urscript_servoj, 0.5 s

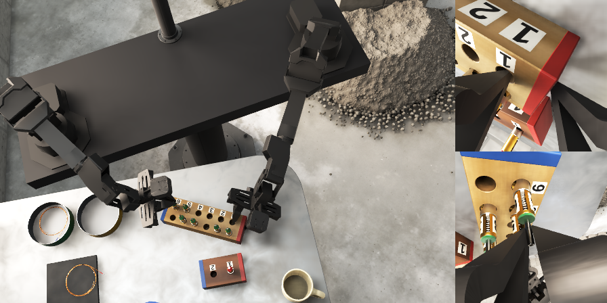R joints 28 16 96 38 52 -71, 448 -156 108, 9 59 -80, -98 18 2, 4. L joints 38 52 45 23 51 -1, 559 0 50, 24 -57 -78, 55 75 -38, 35. Camera 846 -31 1275, -38 5 -92, 33 94 -8
servoj([0.4824, 0.2760, 1.6714, 0.6607, 0.8995, -1.2446]) # right
rq_move(239) # right
servoj([0.6662, 0.9128, 0.7795, 0.3969, 0.8840, -0.0176]) # left
rq_move(119) # left

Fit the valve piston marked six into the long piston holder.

servoj([0.4763, 0.2696, 1.6754, 0.6578, 0.9111, -1.2480]) # right
rq_move(181) # right
rq_move(61) # left
